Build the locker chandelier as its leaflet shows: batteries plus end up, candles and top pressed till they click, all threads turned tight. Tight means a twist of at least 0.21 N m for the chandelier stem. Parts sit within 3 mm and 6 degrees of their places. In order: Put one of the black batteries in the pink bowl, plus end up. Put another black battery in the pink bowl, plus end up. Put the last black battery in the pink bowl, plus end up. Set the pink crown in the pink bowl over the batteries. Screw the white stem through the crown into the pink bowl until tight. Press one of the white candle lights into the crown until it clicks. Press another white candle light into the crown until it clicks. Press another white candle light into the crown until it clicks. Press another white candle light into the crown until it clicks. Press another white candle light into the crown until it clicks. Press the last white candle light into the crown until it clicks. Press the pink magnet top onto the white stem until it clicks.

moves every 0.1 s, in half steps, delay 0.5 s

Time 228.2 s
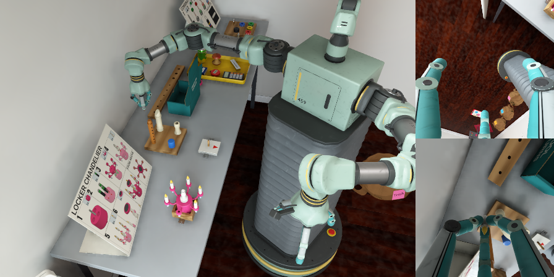C546 R425764557500600500596500473008t500488646i510506646m489506647e490692583 L564704363500600500429500570142t500582647i571459647m429459647e633656377

R543468374
R552472378
R558474380e482488437
R563478381
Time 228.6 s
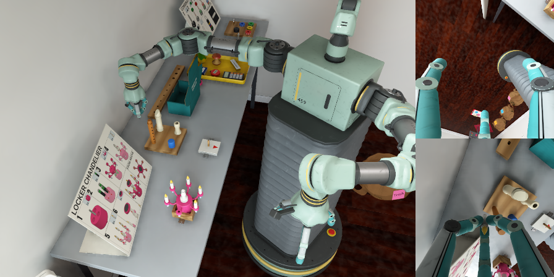C546 R425756532500600501596500474008t500488646i510506646m489506647e484690570 L564704363500600500429500570142t500582647i571459647m429459647e633656377

R566480382
R568486383
R570490382
R571496384
